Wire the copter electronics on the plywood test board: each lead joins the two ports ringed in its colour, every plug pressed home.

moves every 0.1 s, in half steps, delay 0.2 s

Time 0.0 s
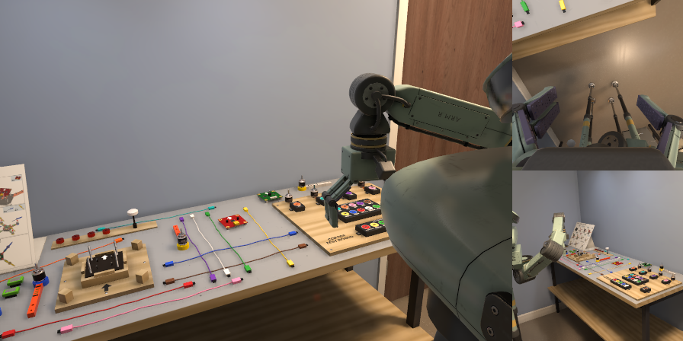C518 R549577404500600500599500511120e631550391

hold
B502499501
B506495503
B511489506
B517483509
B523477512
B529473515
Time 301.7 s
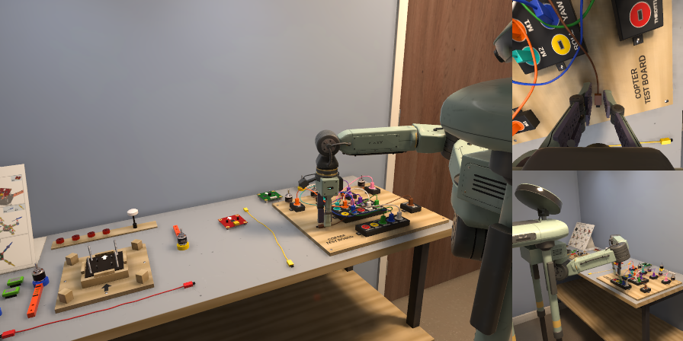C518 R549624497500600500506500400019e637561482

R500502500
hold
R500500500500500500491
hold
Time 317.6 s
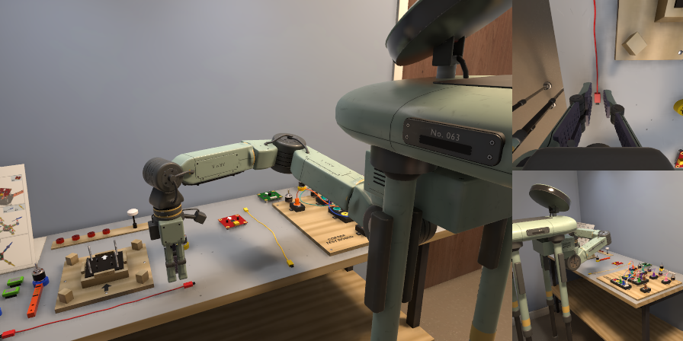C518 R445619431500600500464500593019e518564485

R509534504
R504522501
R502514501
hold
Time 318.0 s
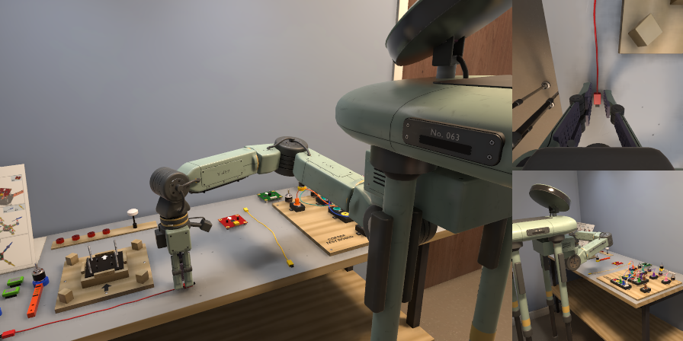C518 R448627432500600500463500593019e520568487

hold
R500500500500500500491
hold
hold
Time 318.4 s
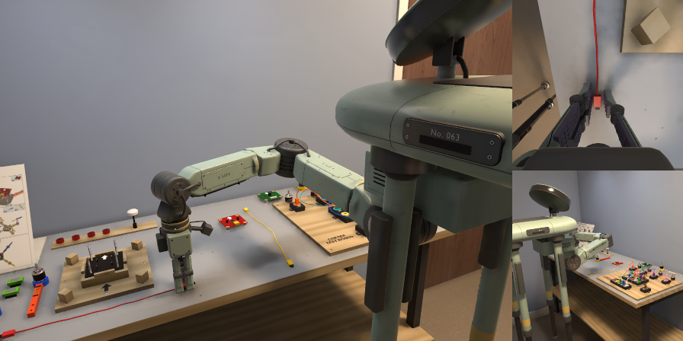C518 R448628432500600500463500593019e520568487

hold
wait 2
R500486500
R501466498
R501436496501500503500
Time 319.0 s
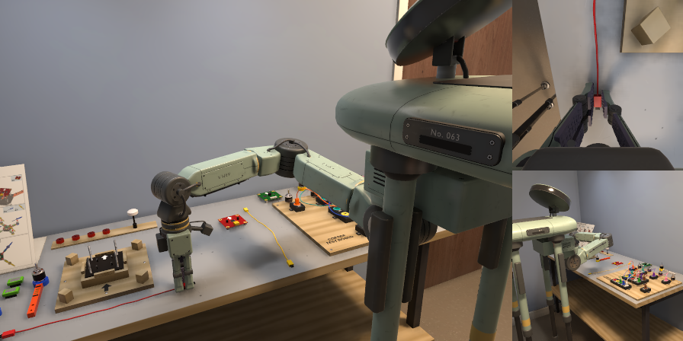C518 R448628432500600500463500593013e520568487

R502414489
R506394480502502508500
R509392472501502510500
R508412477501502510500
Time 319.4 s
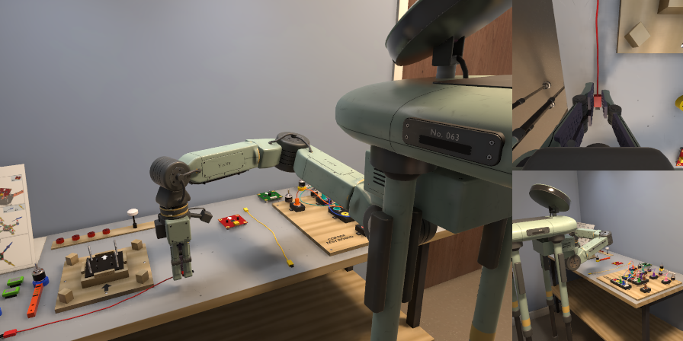C518 R448614431498600500463499593013e521560485

R506442483500500507500
R503474492
hold
hold
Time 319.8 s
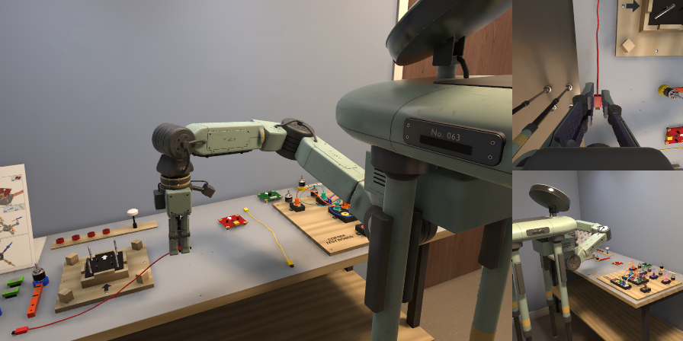C518 R450598426491600501464496593013e523553484

R500502500
hold
hold
B495500500
R500500500 B483500500
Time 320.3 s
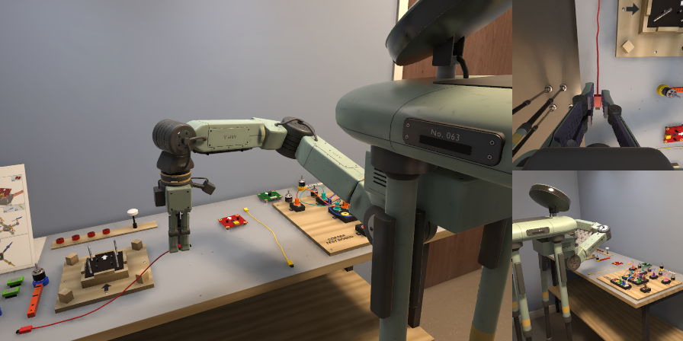C518 R450597426492600501464496593013e522553483

B467501500
B454501500
R501498496502500501500 B449502500
B453502500
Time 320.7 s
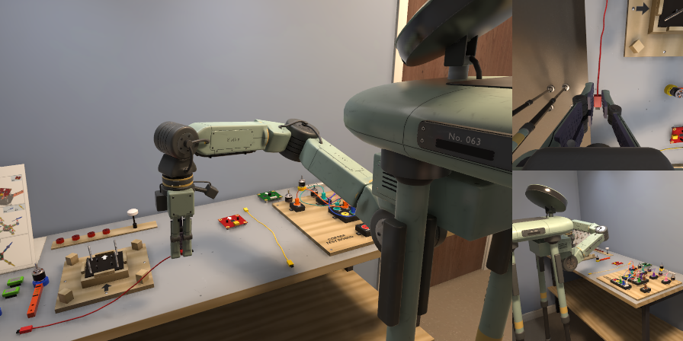C518 R454597415492600500464497593013e527553473

B465501500
B482500500
hold
R499502504
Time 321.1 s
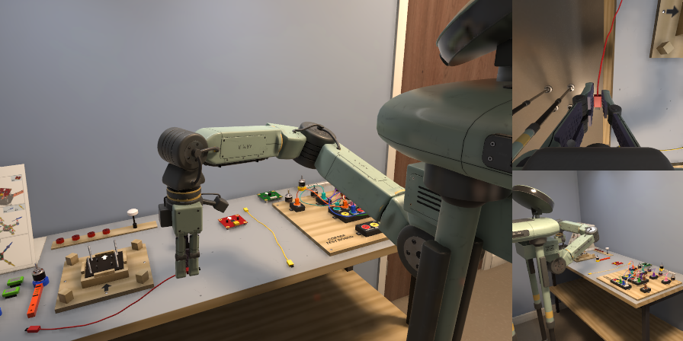C518 R460597400491600501464495593013e532553458

hold
hold
hold
hold
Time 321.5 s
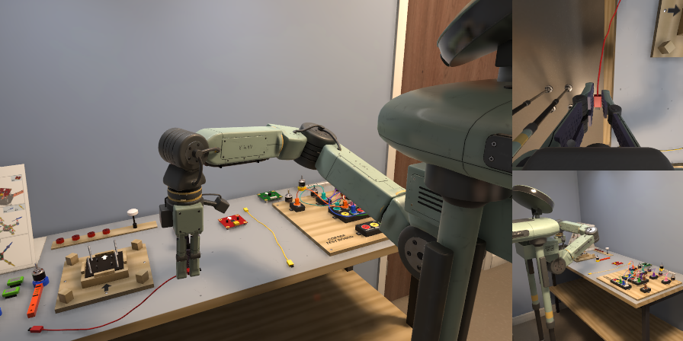C518 R459597401491600501464496593013e532553459

R513500516500506500500
R531498537502512501500
R557496570503522499500
R576496592503530499500
R592496612504536501500
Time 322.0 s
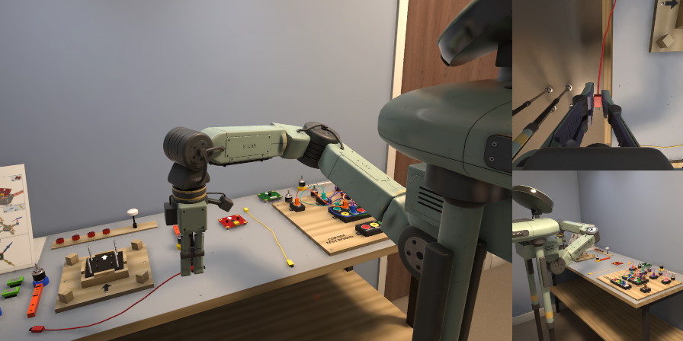C518 R463597406491600502469495595013e539552463

R595496614503538502500
R597496618504538501500
R597496616504538501500
R597496618506538502500
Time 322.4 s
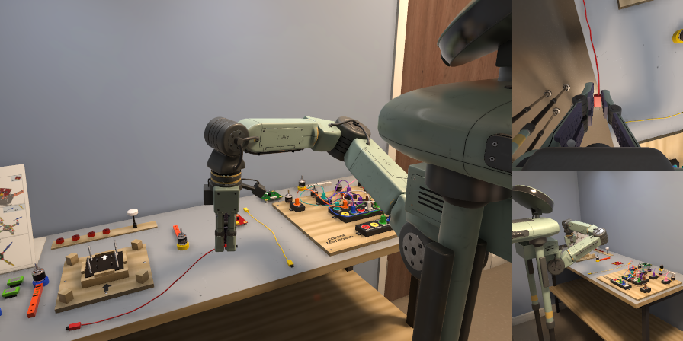C518 R482596429491599507495493600013e566553473

R594496616505538503500
R596496617505538503500
R596496620505538503500
R595496614505538503500
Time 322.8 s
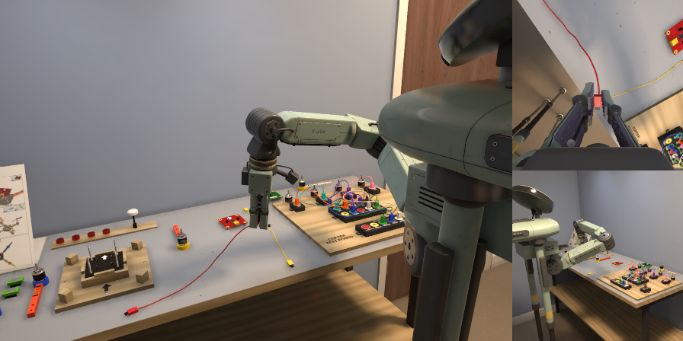C518 R502596453491599513522490597013e594557474

R596496617507538504500
R596496617507538504500e594510466
R597496618506538506500e588514464
R598496614507538507500
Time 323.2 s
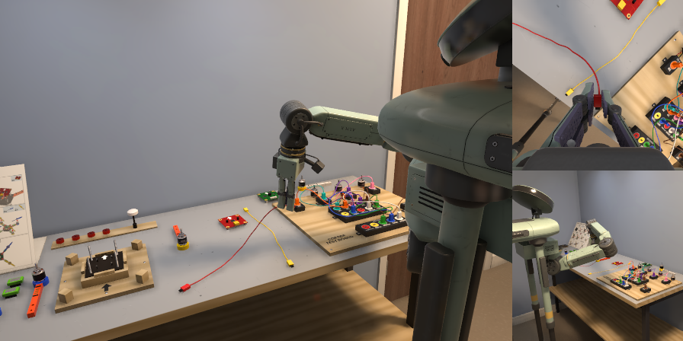C518 R521595477491598518547488588013e615561468

R598502602510538511500
R604514570515540517500
R614526538524544525500
R616536502531544532500
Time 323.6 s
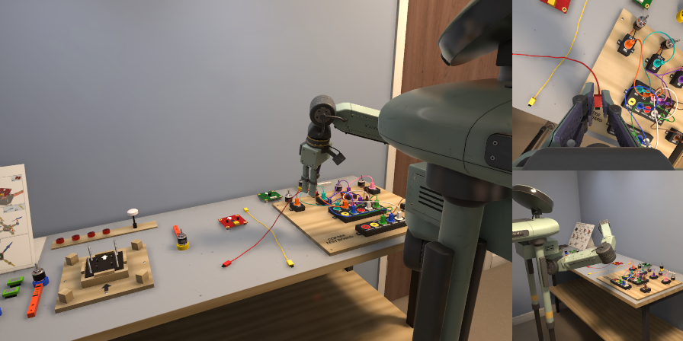C518 R542595499491596525570488571013e633566459

R616546483534542536500
R596556477529532533500
R566560483520522525500e560612393
R535556490512512515500
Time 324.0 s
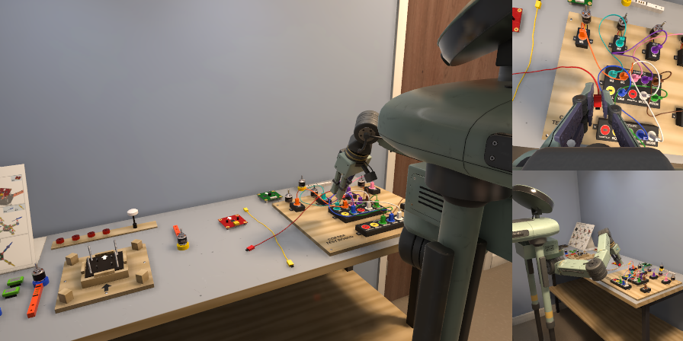C518 R566603499480585549589495544013e658586434

R515542495
R503522499
hold
hold
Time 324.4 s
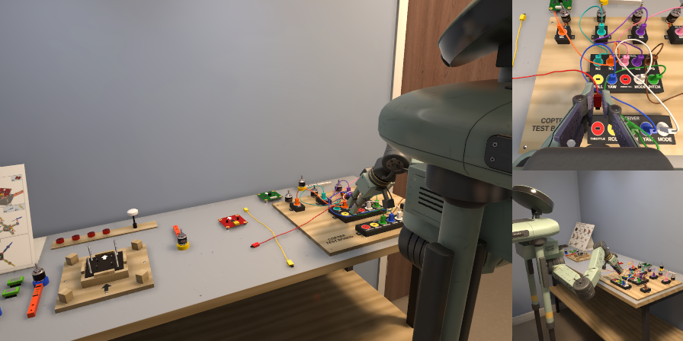C518 R572613497476579557593501538013e662598425

hold
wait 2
R499500502
hold
hold
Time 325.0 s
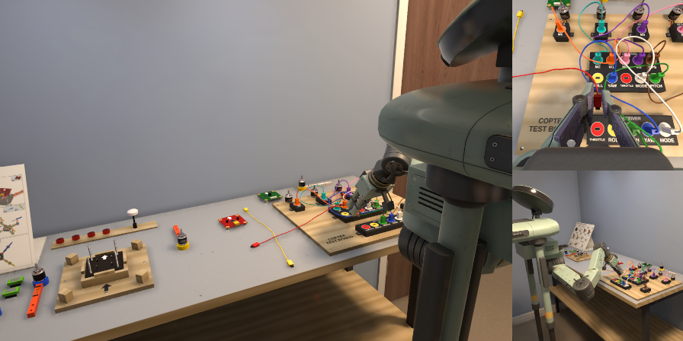C518 R572613497477579557593500538013e662598425

hold
R501522498
R499544497
R501546496
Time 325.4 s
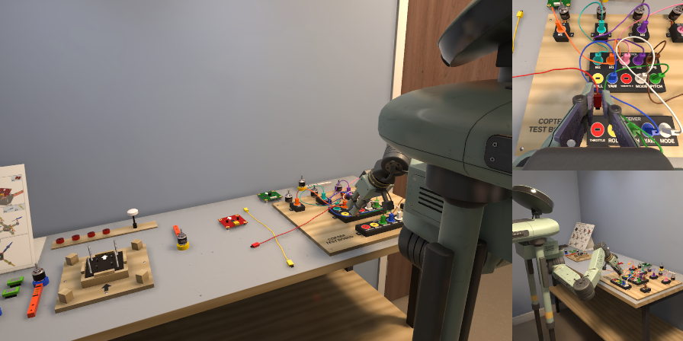C518 R572615498477579557593500538013e662599425

R502532497
R504508493
R504490491
R506480487497502498500
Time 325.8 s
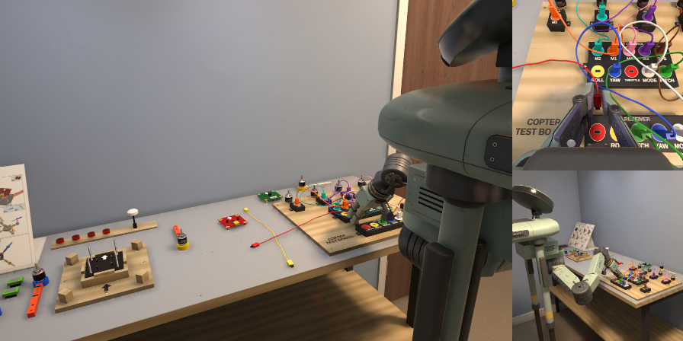C518 R572621497477579557593500538013e662603422

R506482487489502495500
R504490491470500488500
R502498494448500481500e466422585
R501502496435500475500
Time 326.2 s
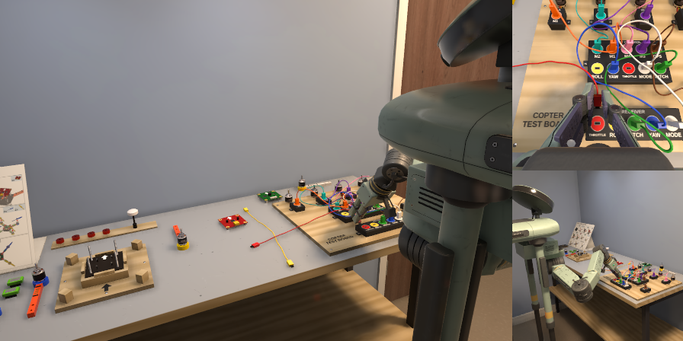C518 R573618494480585549593500537013e662596426

R499504497432500472500
R500504500446500477500e447410570
R500502500465500484500e464418536
R501500498483500494500e485442509
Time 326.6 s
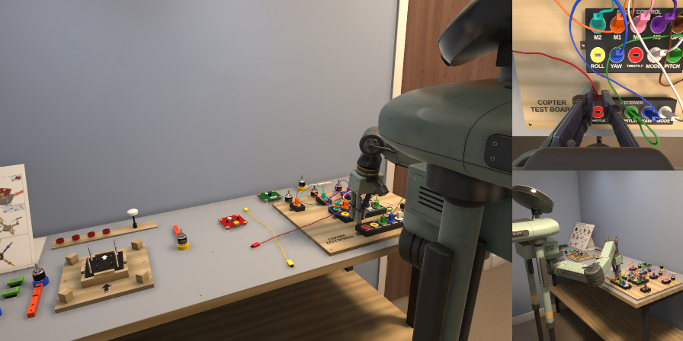C518 R573619494497600508593500537013e651579445

R500498500494500498493e493464500
R499488502500500500494
R501474503502500501494
R501458503
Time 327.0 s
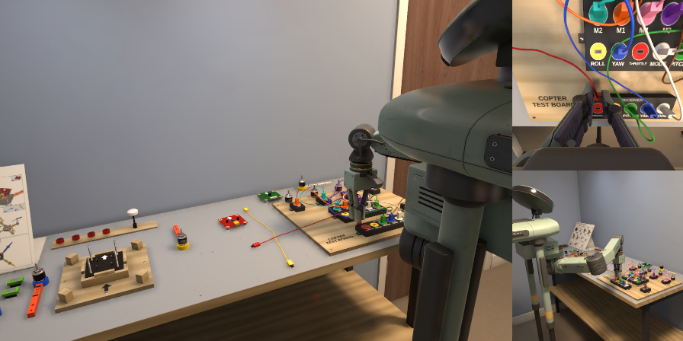C518 R573618494500600500593500537012e648569446

R501442503
R501424506
R505416515
R514436548
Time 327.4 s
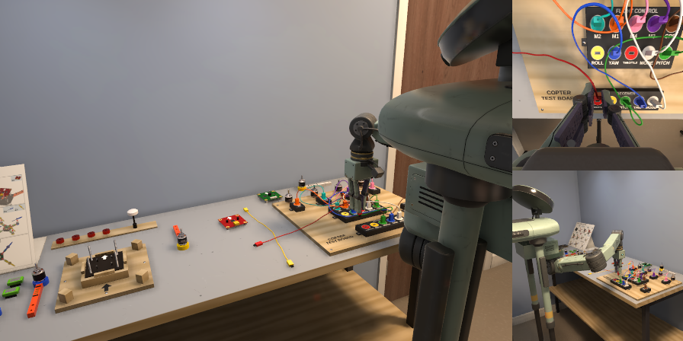C518 R573606495499600500593500537012e647564446

R524464580
R533494600
R531514599501500498500
R522540569
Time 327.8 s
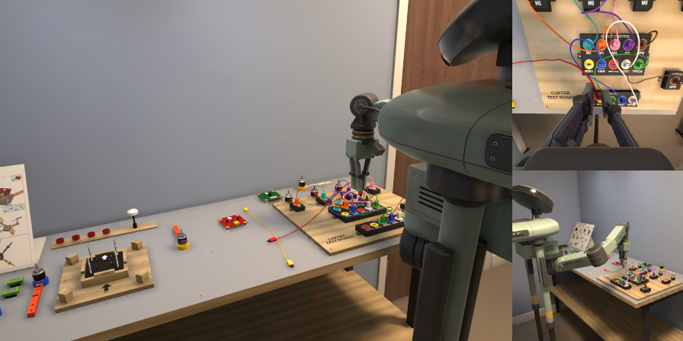C518 R578597509499600499593501537012e642561450

R512556536
R506556513
R502542504
R500526500
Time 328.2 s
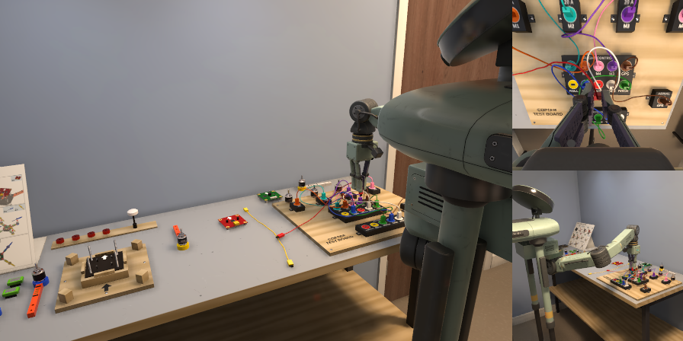C518 R581607519500600500593500537012e640565454

R500512500
R500506500
hold
hold
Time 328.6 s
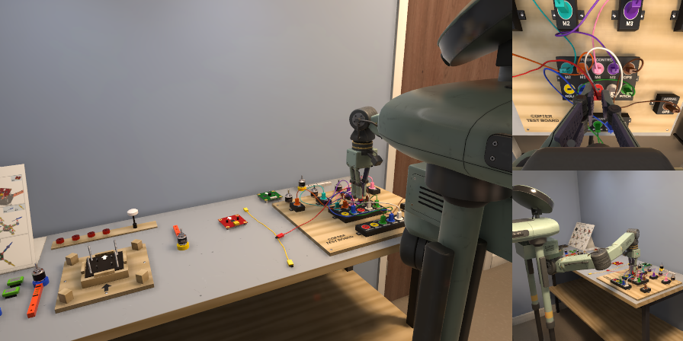C518 R581610519500600500593500537012e641567453

hold
hold
R499510502509500504500
R501520503519500508500
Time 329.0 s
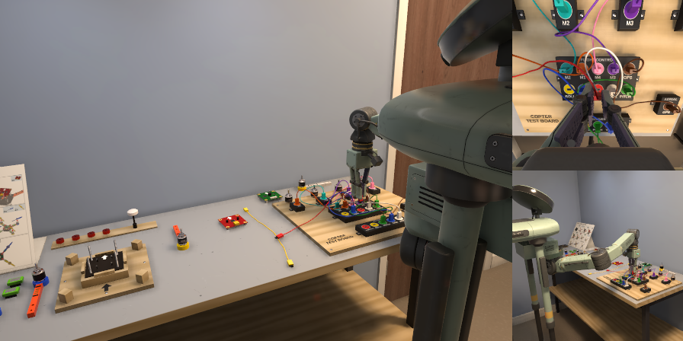C518 R581610518500600500593500537012e641567453

R501520503521500509500
R499514502514500507500
R499508502509500504500
hold
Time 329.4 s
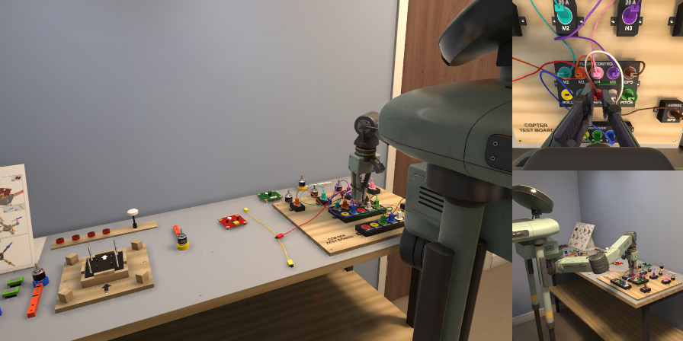C518 R581613519495599512593500537012e646571449

R500502500502500501500
hold
hold
hold
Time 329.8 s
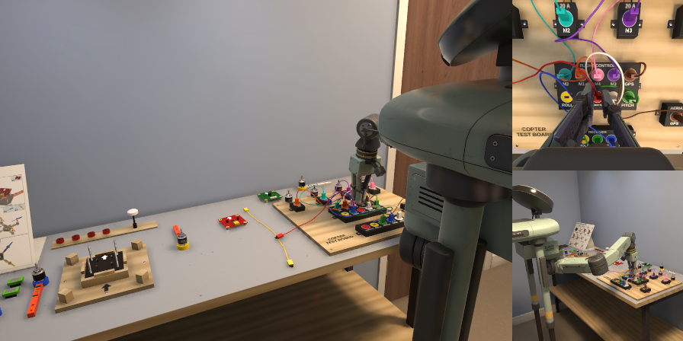C518 R581614519494599514593500537012e647572448

hold
hold
R503500495502500501500
R504500491
